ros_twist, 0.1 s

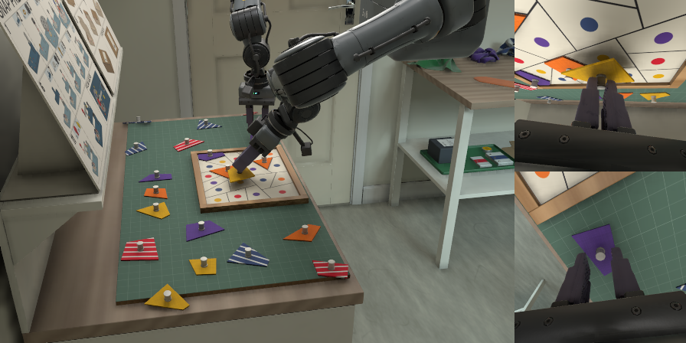R 324 -214 899, -1 0 -100, 97 -26 -1, 30. L 408 40 917, 62 -22 -75, 38 93 4, 11. Base. Camera 574 1246 1499, -15 -88 -44, -99 17 -1

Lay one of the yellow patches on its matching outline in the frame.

right_twist: {linear: {x: 0.001, y: 0.000, z: -0.040}, angular: {x: 0.00, y: 0.00, z: 0.00}}
right_gripper: {position: 0.030}
left_twist: {linear: {x: -0.012, y: 0.000, z: -0.050}, angular: {x: 0.18, y: -0.03, z: 0.09}}
left_gripper: {position: 0.000}
cmd_vel: {linear: {x: 0.000, y: 0.000}, angular: {z: 0.00}}
